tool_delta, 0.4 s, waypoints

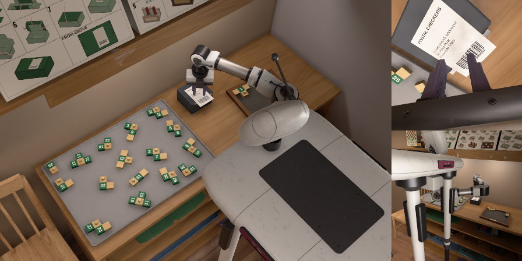R 54 1480 1235, 1 100 0, 100 -1 -3, 31. Base. Camera 1593, 2 82 57, 100 -3 0

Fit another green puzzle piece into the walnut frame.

R435369510501500508500 B500500500
